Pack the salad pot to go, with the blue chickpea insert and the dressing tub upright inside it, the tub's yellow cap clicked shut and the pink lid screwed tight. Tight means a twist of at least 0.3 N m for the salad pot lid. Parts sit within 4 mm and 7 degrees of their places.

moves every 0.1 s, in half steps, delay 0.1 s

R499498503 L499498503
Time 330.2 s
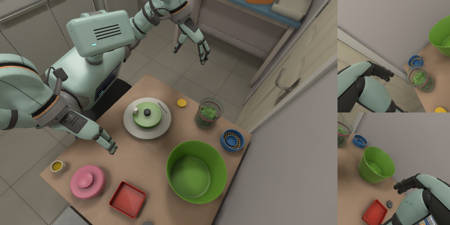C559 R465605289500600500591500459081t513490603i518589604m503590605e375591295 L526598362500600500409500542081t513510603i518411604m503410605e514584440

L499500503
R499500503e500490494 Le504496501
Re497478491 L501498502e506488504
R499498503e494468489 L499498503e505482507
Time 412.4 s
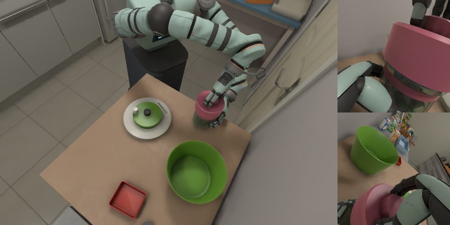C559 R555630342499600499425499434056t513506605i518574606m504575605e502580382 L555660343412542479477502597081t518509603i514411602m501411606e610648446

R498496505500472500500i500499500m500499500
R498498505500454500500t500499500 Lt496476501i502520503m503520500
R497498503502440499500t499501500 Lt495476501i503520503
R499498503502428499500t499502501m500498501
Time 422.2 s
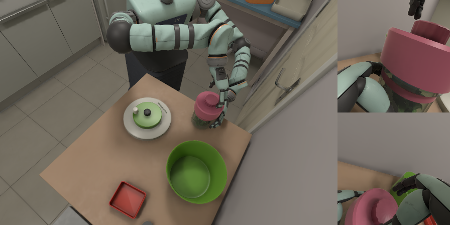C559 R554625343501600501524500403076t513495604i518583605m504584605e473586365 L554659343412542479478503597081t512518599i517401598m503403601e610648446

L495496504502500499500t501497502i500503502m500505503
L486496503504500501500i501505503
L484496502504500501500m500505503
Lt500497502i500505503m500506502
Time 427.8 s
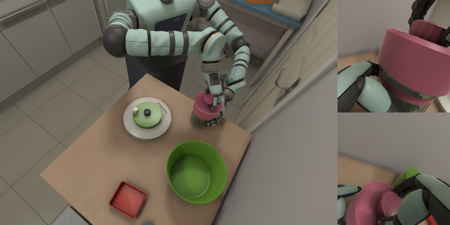C559 R551631343501600500525500403041t512514604i518568605m503568605e470589363 L552659344412542480478501598081t512509603i518409602m503410605e609647445

R497522499501516502500
R497520499501520502500t504529492i499481497m501490499
R497520499501520502500
R496520499501516504500
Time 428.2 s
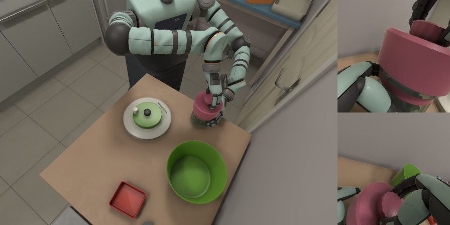C559 R552631343502600500515500401040t509514604i519567605m503568605e472587364 L552659344412542480478500598081t512509603i518409602m503410605e609647445

R496522499503516503500
R496522499503516501500
R496520499503514501500
Lt502470502i499520504
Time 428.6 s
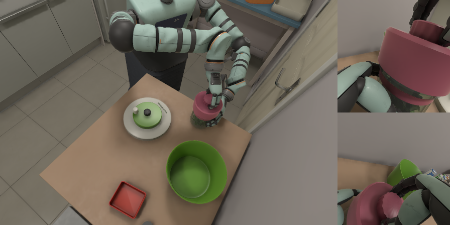C559 R552631343501600499504499400040t506515604i520566605m504568605e475585365 L552659344412542480478500598081t512509603i518409602m503410605e609647445

hold
hold
R494512500503498503500t505516497i498490498m499494499e504516492 Lt501484503i500511503m500510501
R494504500503496503500t500502500i500499500m500499500 Lt500499500i500501500m500501500
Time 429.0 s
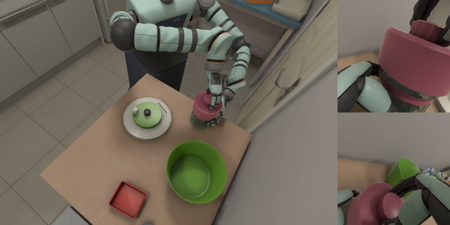C559 R552631343501600499502499400040t505515604i520566605m505568605e475585366 L552659344412542480478500598081t512509603i517409602m503410605e609647445

R496500499503496501500t499499500i500501500m500501500 L501496502500496500500t500501500i500499500m500499500
R496498499t499499500i500502500m500502500 Lt500501500i500498499m500498499
R496496501502498499500t499499500i500502500m500503500 L499496503t500501500i500498499m500498499
R497492503t499498499i500503500m500503500 Lt500501500i500497498m500497498
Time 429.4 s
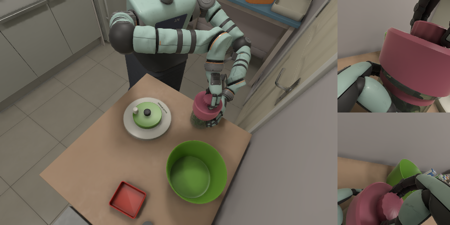C559 R551631343500600500505500400044t505512604i520567605m504569605e474586365 L552659343412542479477501597081t512512603i518408602m503409605e610646445

R499478503t502490500i499508500m500508500 L497498503500498500500t501507497i500491494m500493495
R499464503t505487500i498515500m500512500 L499496504t501514492i500485490m500488492
R499448503t506484500i498517499m499516500 L513492506t500517489i500486491m500487491
R499436503t505486500i499513499m499512500 L527486509t499513490i500491494m500487491
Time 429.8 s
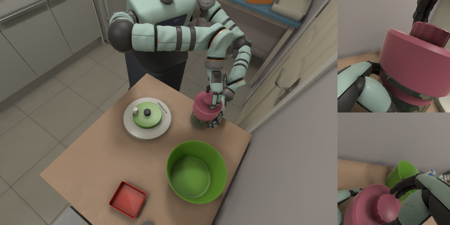C559 R551627343501600501506501400060t507504604i519576605m504577605e474584366 L552658343412542478476501597081t512518600i518399596m503402600e610646445

R501434502i499506499 L543478512i500496497
R501436502t502496500 L552474515t500502496
R499448503m500499500 L556474514t500501498
R499462503t501500500m500499500 L552474513
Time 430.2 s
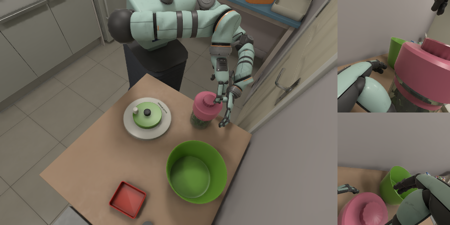C559 R551613343501600501506501400081t512491603i518588604m504589605e475579369 L561654345412542478476501597081t511531590i518390590m503389592e614645449

R498478501 L543478512t501500499
L531484510
L517490505
hold
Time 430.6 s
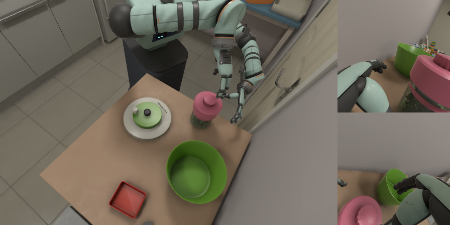C559 R551608343501600501506501400081t512491604i518588604m504588605e475577370 L571650348412542478476501597081t512531589i518390590m503389591e617644452

hold
hold
L497498503
hold
